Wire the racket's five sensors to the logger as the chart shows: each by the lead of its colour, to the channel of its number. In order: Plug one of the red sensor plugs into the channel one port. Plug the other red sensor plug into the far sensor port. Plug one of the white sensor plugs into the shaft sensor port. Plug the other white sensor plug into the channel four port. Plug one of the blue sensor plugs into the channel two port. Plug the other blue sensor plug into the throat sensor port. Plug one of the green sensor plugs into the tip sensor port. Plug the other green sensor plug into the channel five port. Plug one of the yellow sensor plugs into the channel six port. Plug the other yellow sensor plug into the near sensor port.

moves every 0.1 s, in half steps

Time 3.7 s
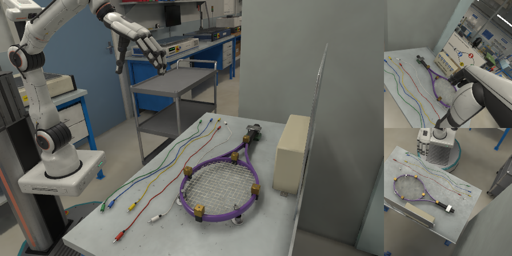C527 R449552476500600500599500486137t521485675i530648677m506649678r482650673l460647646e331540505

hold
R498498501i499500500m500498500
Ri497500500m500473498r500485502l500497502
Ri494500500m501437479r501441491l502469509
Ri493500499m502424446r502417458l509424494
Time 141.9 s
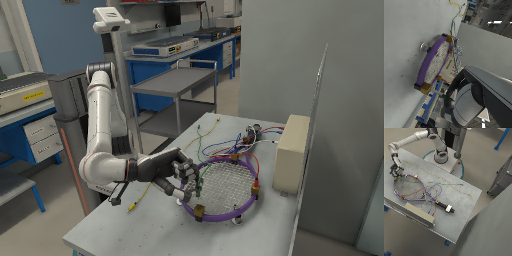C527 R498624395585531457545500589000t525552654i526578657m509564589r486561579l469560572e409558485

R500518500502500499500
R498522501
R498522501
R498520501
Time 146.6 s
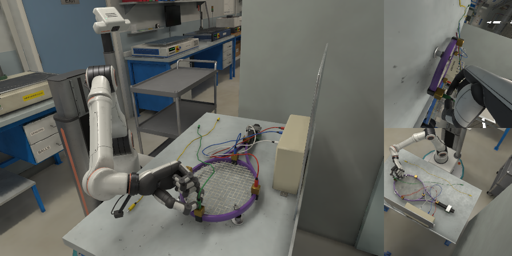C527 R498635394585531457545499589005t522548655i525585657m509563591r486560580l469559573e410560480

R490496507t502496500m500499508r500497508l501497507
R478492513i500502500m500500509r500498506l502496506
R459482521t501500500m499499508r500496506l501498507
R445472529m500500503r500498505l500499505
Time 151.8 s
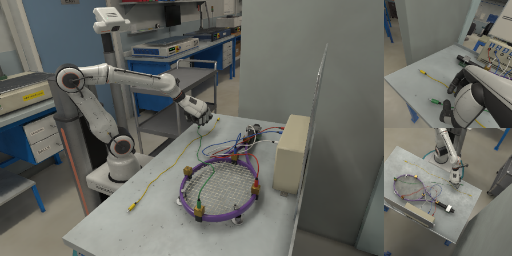C527 R498647560504595531598503480009t524545654i525589657m509562605r486557593l470555585e373561495

R492520503498492494500
R494514502500496497500
R497508500
R499504498500500500500
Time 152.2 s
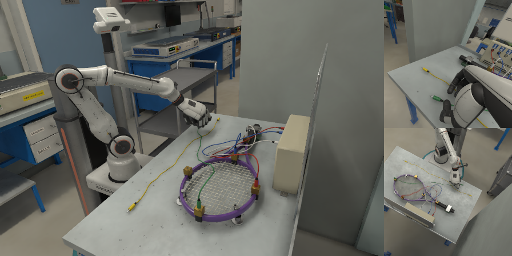C527 R497649561505595531599500483009t524545654i525589657m509562605r486557593l470555585e372562494

hold
hold
R501500504
R502502510500498500500
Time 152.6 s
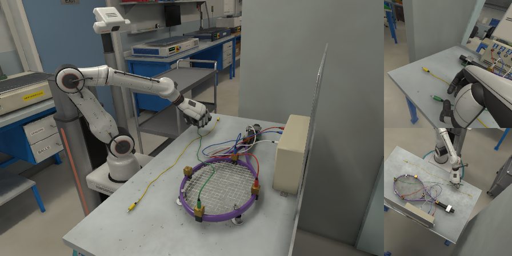C527 R497649561505595531599500483009t524545654i525589657m509562605r486557593l470555585e373561494

R504508519500496500500
R504514527500496500500
R503520522
R503526515502498499500
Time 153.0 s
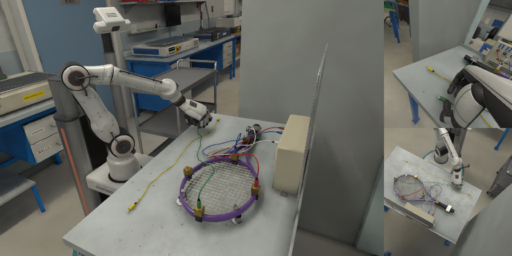C527 R498653567504595530599501486009t524545654i525589657m509562605r486557593l470555585e378559495

R502526506
R500520500t500502500i500497500
R499512498t500505500i500495500
R499508498i500495500
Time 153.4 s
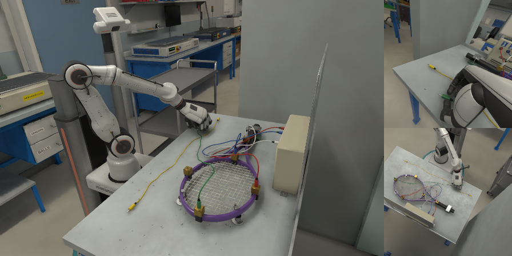C527 R498657567504595531599500486004t524549654i525585657m509562605r486557593l470555585e380559497

Ri500495500
Rt500502500i500495500
Rt500502500i501495500
Rt500503500i501495500
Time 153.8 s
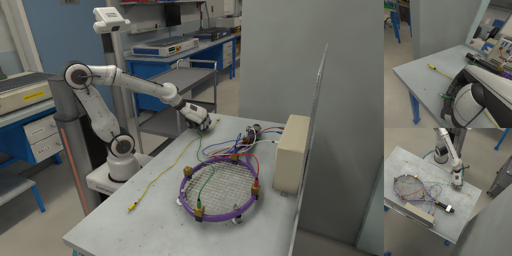C527 R498657567504595531599500486000t524551654i526580657m509562605r486557593l470555585e380558497

Rt500500499i500499499
Rt501504498i501495497m500500497r500501498l500500497
Rt501509496i501491495m500500495r500500496l501500496
R499502498t501510496i502490495r500500496
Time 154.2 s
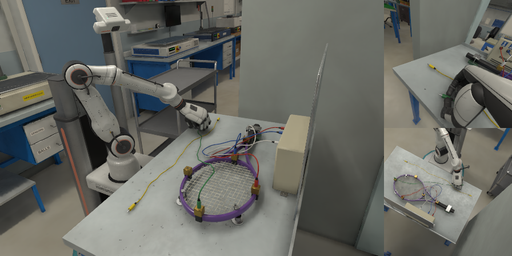C527 R498658567504595531599500486000t525552653i526578656m509562601r486557590l470555582e380558497

Ri501492496m500500495r500500496l501501496
Rt501510496i502491496m500500496r500500496
Rt501511496m500500496r500501496l501501497
Rm500500496r500501496l500501497
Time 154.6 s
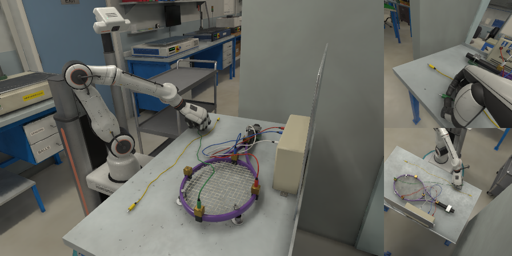C527 R498658567504595531599500486000t525553654i527578656m509562596r486558586l471557577e380558497

R500500497i501490495m500500496r499501496l500501497
R503494498m500500496r499501496l500501497
R508482494m500501496r499501497l500501497
R514462488501506502500t501507497i501493497m500501497r500501497
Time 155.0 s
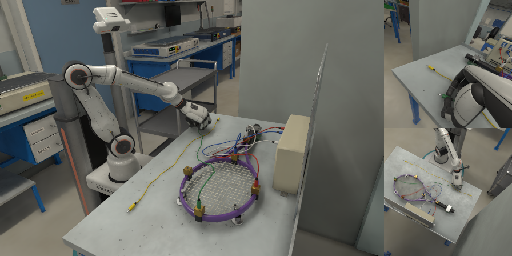C527 R499655566504595531599500485000t524553654i526578656m509563590r486558581l469558573e380559497

R521444481500514503500t501504498i501496498m500502498r500502498l500501498
R530432469501524504500t501505498i501495498
R535426456502532506500t501506497i501494497r499502499
R538426446503536508500t501508497i501493496
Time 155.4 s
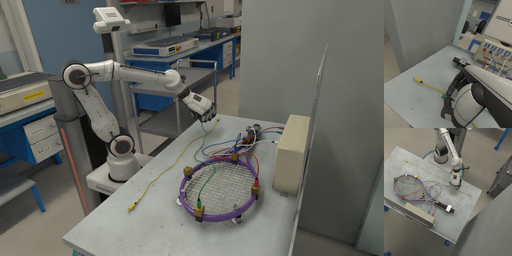C527 R506640559507595531594505466000t524552654i526578657m509564589r486560579l469559572e379559498

R537426442503538508500t501509496i501492495
R537432438502538506500t502510496i502490495
R535434431502538506500t502511495i502489494
R533440425502538506500
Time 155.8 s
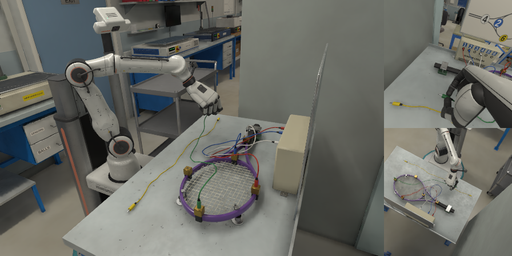C527 R514626545511594532580511442000t525553654i526578656m509564589r485561579l469559572e381558502

R529446423503538505500
R525452417502538503500
R521458412502538503500
R516470408502538503500
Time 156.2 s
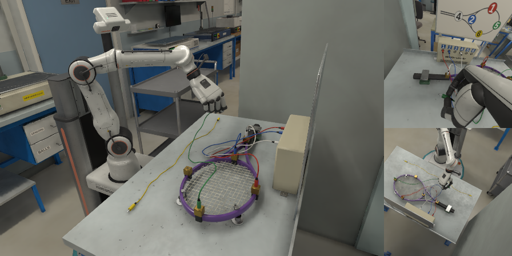C527 R520616527517593532561516422000t525553654i526578656m509564589r485561579l469559572e383557506

R511476404502540503500
R506480403502540503500
R504486404502538503500
R503492403502538503500
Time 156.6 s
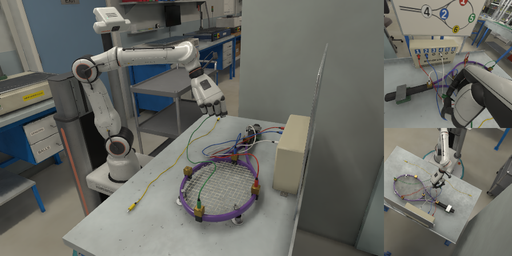C527 R522612506523593530536520409000t525553654i526578656m509564589r485561579l469559572e386556510

R501496404502540503500
R501498404504540502500
R501498404503538500500
R504500404503538500500
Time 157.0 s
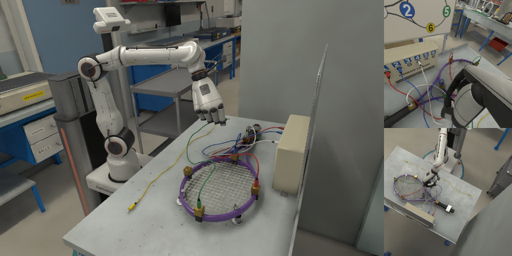C527 R523612485530592526508525403000t525553654i526578656m509564589r485561579l469559572e392555512

R506500408504540502500
R516502408504540502500
R526506416503538500500
R541516437503536500500
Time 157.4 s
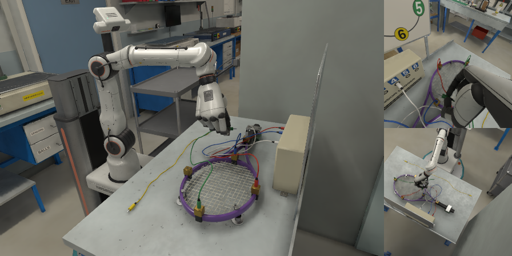C527 R528613466536591520480529406000t525553654i526578656m509564589r485561579l469559572e404554511

R555524464502534499500
R558528486500530500500
R552526500502526499500
R542522505502520499500
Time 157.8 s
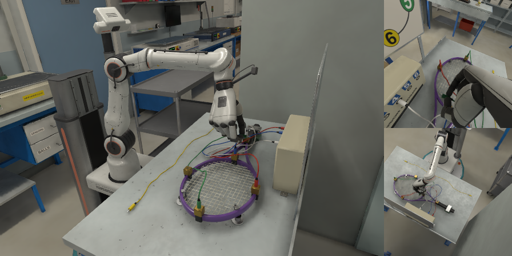C527 R540619463540591514460530413000t525553654i526578656m509564589r485561579l469559572e420556507

R533518506502512499500
R522512504
R514506502
R504502502499500498500t502510496i502491496
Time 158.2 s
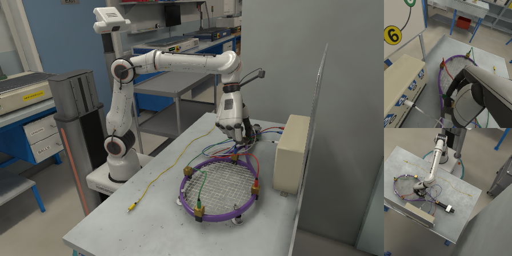C527 R545622464540591513457531415000t525553654i526578656m509564589r485561579l469559572e427557507

R500498500t501506497i501494497m500500499r500501499
Rt501505498i501495498
Rr500501500
hold
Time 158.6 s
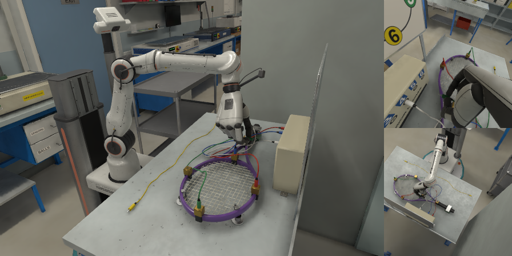C527 R545622464541591512457531415000t525553654i526578657m509564589r486561579l469559572e427557507

Rm500500501
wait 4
R494498499
hold
hold
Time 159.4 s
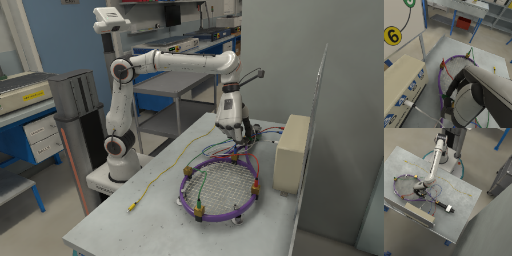C527 R544622464541591512457531415000t525553654i526578657m509564589r486561579l469559572e426557507

hold
R503502500
R509506499500502500500
R518512495
R526516492501502502500
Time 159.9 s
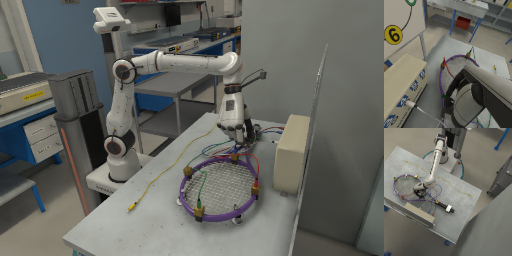C527 R546623464541591512456531415000t525553654i526578657m509564589r486561579l469559572e429558506

R532516490
R534514489502504499500
R534510489t501507497i501493497
R529508489t501508496i501492496
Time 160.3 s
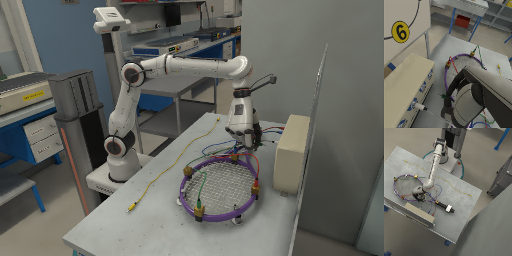C527 R555627461540591512454531417000t525553654i526578657m509564589r486561579l469559572e438561504

R524504488t502509496i502491496
R521502488t502510495i502490495
R519500489t501507497i501494497
R514498492t500505498i500496498
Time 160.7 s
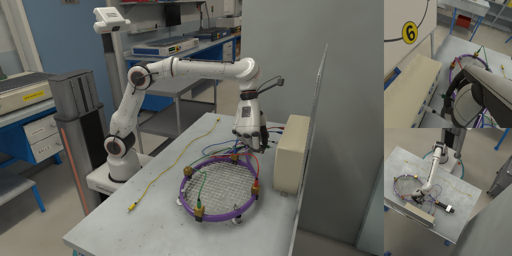C527 R560628459540591512454531417000t525553654i526578657m509564589r486561579l469559572e444564503

R510496493t501505498
R508498494
R505498494
R502498496
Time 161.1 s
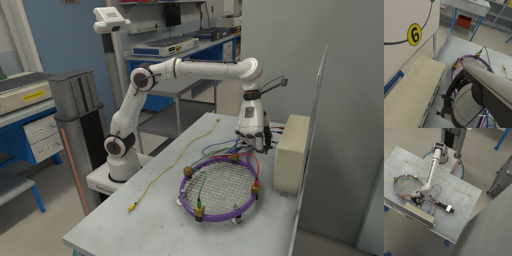C527 R562628458540591512454531417000t525552655i526578657m509564589r486561579l469559572e446565502

hold
hold
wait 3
R499498498
R500498497
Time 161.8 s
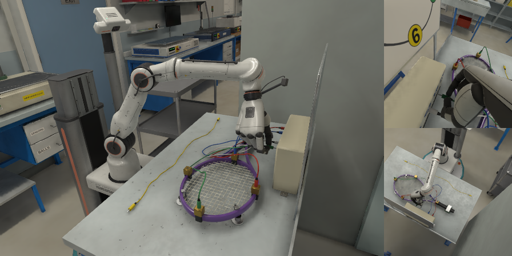C527 R563628458541591512454531417000t525552655i526578657m509564589r486561579l469559572e446565502

R504498495
R505498494501500502500
R507498495
R505498497
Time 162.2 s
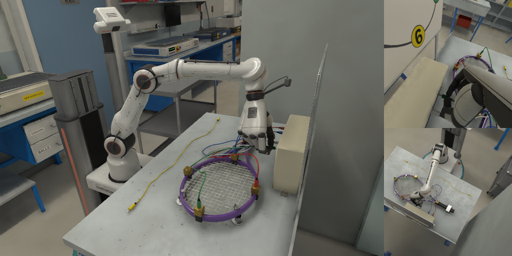C527 R564628457540591512454531417000t525552655i526578657m509564589r486561579l469559572e448567501

R503498498
R502498496
hold
hold
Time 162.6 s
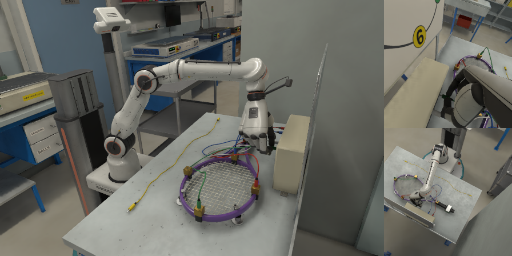C527 R565628456540591512454531417000t524552654i526578657m509564589r486561579l469559572e449567501

Rt501506497i501494497
Rt501507497i501493496
Rt502509496i502492495
R500498500t502510496i502491495
Rt502513494i502488494l500500501
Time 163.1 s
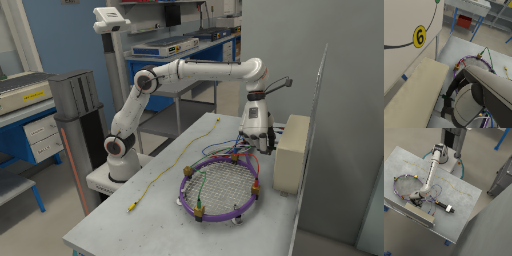C527 R565628456540591512454531417000t524553654i526578657m509564589r486561579l469559572e449567501

Rt503517491i503484491
R502496499
R504496499t503518491i503483490l501500500
R508498497
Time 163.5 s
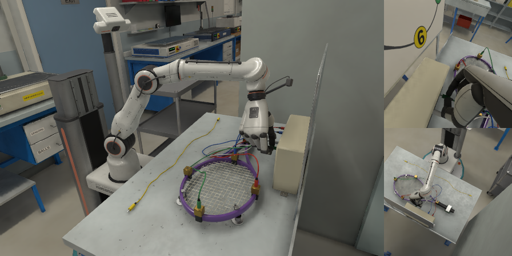C527 R566628456540591512454531417000t524554654i528578657m509564589r486561580l468559573e450568501

R509498496i502482490
R509496496i498481488
R509496496
R508498494
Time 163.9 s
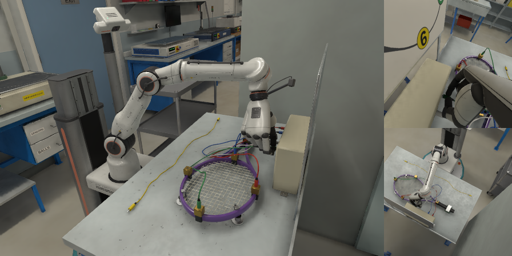C527 R567628455540591512454531417000t522554654i527578658m509564589r486561580l469559572e452569500

R511498495t506517491i502482489
R513500494
R513500494t505517491
R508500497498500501500
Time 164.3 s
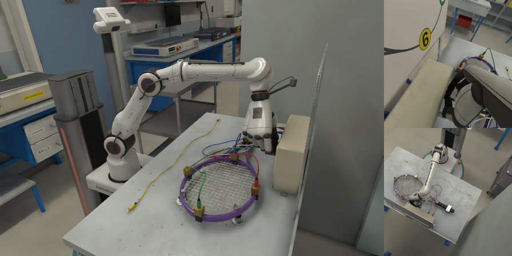C527 R568628455540591512454531417000t522554654i528578658m509564589r486561580l469559572e453570500

hold
hold
R508498494
R513498491
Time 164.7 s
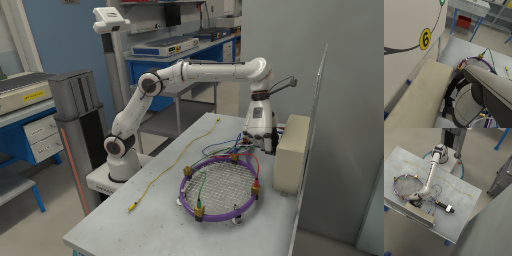C527 R568628455539591511453531417000t521554654i528578658m509564589r486561580l469559572e454570500

hold
hold
hold
R511500492
hold
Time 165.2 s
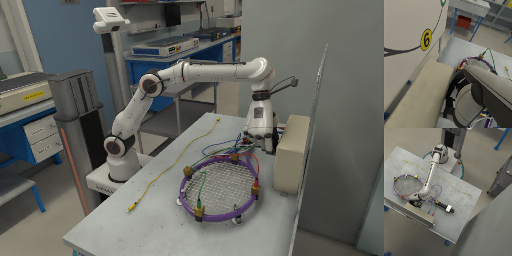C527 R569628454540591511453531417000t519555654i528579658m509564589r486561580l469559572e455571500

R511500492
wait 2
R500500497t504508496i501490495
R494500502t501500500i500499500
R492500503t500499500i500501500
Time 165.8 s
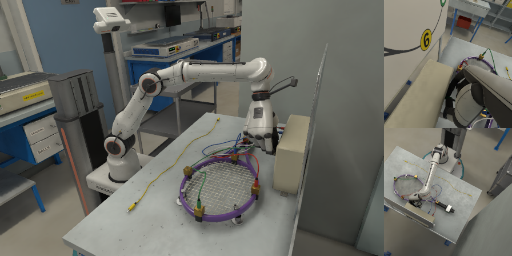C527 R569628454540591511453530417000t519554654i528578658m509564589r486561580l469559572e454570500

Rt499499500i500502500
Rt500498500i500503500
Rt500497500i500503500
Rt502491500i499510499m500498506r500497504l501498503
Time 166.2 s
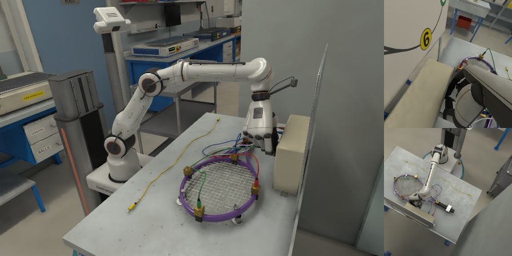C527 R569628455539591511453530417000t519551654i528582658m509564589r486561580l469559572e454570500

R496496501t504492500i498507499m500497510r500498504l501496505
R492488499t504496500m500498511r500497509l501497508
R486478500t503500500m500500508
R475460506500498500500i499500500m500500506r500500505l501499504
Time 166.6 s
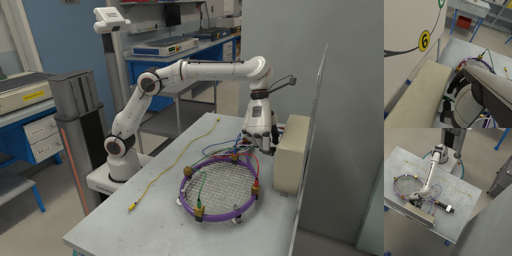C527 R567626455539591511453531417010t523544654i526588657m509562601r486558588l469555580e452569500

R464446518499494498500r500500503l501500502
R457438547496482498500r500500503l501500503
R455442578493470500500r500500503
R457456599491464501500i500499500r500499502
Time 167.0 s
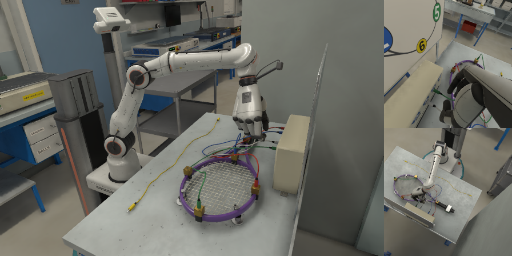C527 R560615462539591513462529412009t524545654i525589657m509561605r486558592l470555583e440562505

R458468610490460500500m499501501
R460478614492460499500
R459482616492460499500
R459488616493460500500
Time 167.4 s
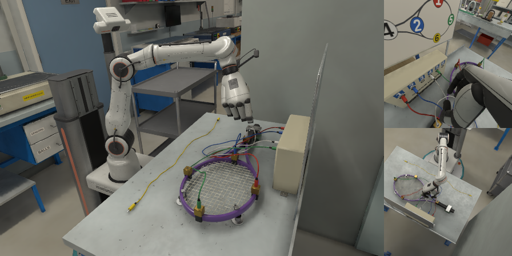C527 R551609487535592517491522403009t524545654i525588657m509562605r486557593l470555584e421556511

R459494616494462499500
R461498615494460499500
R459502616494460499500
R461506615496460498500
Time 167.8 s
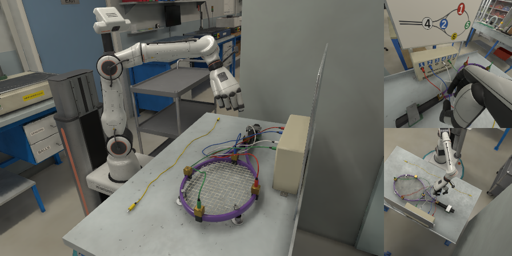C527 R541608517530593521523514404009t524545654i525588657m508562605r486557593l470555584e408554512

R461512618496458498500
R461520615496458498500
R463526611496460498500
R465538607496460498500
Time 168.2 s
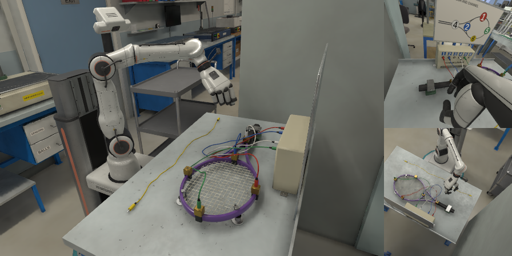C527 R532612543525594524552508415009t524545654i525588657m508562605r486557593l470555584e400554510

R467550606496458498500
R468564601498458497500
R473574590498460497500
R476582578499462498500
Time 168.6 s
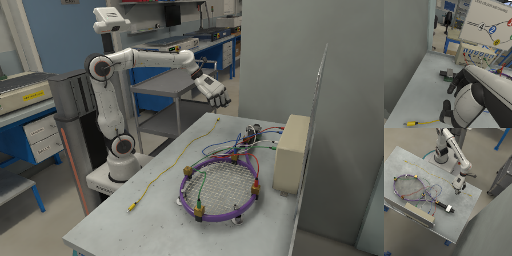C527 R526624563519595526573504432009t524545654i525588657m508562605r486557593l470555584e399554508

R483582566499464498500
R491574553499468498500
R497566544499474498500
R501554533500482497500
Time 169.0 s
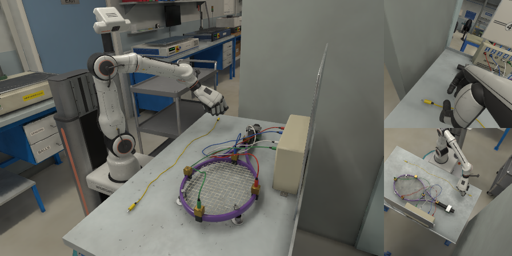C527 R522643578513595527589501455009t524545654i525588657m508562605r486557593l470555584e403554510

R504542524502488499500
R506526513
R507516507
R504506502502500499500
